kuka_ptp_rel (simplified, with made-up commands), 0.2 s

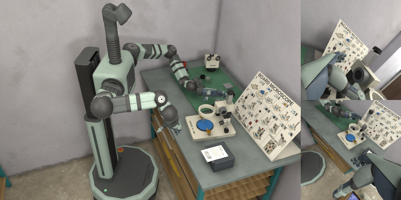R joints 162 57 27 106 63 -49 -75, 379 -307 253, -48 5 -88, 71 60 -35, 81, tips 13 -10 103, 18 89 104, 3 90 105, -11 90 102. L joints 71 46 68 96 -41 15 -17, 606 87 152, 37 -93 3, -93 -37 0, 81, tips 13 30 90, 18 -109 91, 4 -109 93, -10 -109 90. Torso joints 705. Base. Camera 527 -1217 1209, -18 75 -64, 98 20 -4

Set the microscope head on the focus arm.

R: PTP_REL {A1 0.07, A2 0.03, A3 0.01, A4 0.07, A5 0.03, A6 0.02, A7 0.03}
L: PTP_REL {A1 4.74, A2 5.68, A3 -1.79, A4 3.50, A5 5.60, A6 -0.88, A7 -0.04}
L: SET_thumb({thumb_x -0.3, thumb_y -1.3, thumb_z 1.2})
L: SET_index({index_x 0.0, index_y 1.7, index_z 1.8})
L: SET_middle({middle_x 0.0, middle_y 2.0, middle_z 1.6})
L: SET_ring({ring_x 0.0, ring_y 2.2, ring_z 1.5})
